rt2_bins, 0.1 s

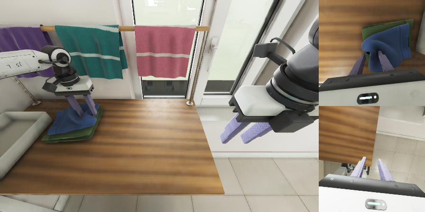R 333 -201 192, 17 0 -98, 0 -100 0, 46. L 551 335 66, 0 0 -100, -10 100 0, 50. Base. Head 0 42. Camera 154 0 467, 74 0 -67, 0 -100 0

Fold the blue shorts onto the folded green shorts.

0 128 128 128 128 128 128 163 128 127 132 128 128 128 149 128 128 128 128 128
